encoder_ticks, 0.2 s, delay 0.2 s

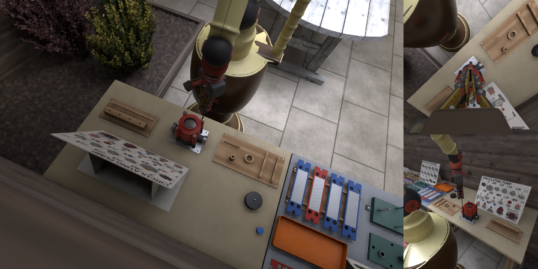R joints -3 -14 33 123 0 37 -138, 381 17 1024, 1 0 -100, 63 78 1, 4. Torso joints 257. Base. Camera 827 124 1756, -41 -9 -91, -39 92 8
2016,1886,2426,3447,2044,2469,478,4,257,0,0,2048

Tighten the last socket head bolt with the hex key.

2017,1889,2432,3449,2043,2457,286,0,257,0,0,2048
